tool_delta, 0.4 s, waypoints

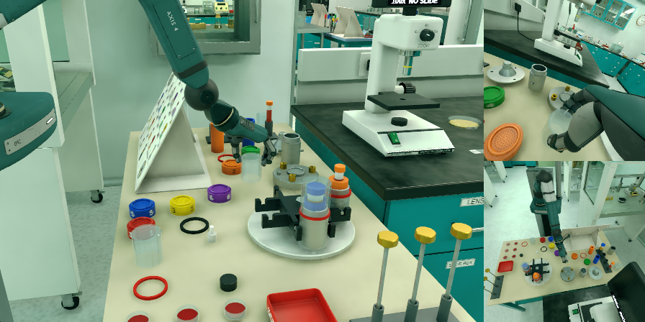R 27 415 1006, 0 94 34, 100 0 0, 47, tips 16 15 124, 21 77 125, 4 78 125. Base. Camera 485, 0 39 92, 100 0 0

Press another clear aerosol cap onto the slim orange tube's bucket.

R484533428497500509484t501527494i499482496m501488497 B500500500
